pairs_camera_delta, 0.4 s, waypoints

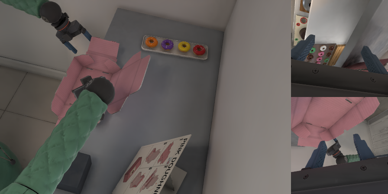R -214 -31 1111, -39 -9 92, -84 45 -31, 59. L -282 -231 1431, 53 58 62, 84 -29 -46, 101. Base. Camera 1889, 8 -55 -83

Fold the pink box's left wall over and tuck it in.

R: position x=+13 y=-1 z=-31 rotation rx=+7.4 ry=-1.1 rz=+15.7 grip=+1 | L: position x=+0 y=+0 z=+0 rotation rx=+0.0 ry=+0.0 rz=+0.1 | base forward=+0 left=+0 turn_left=+0.0
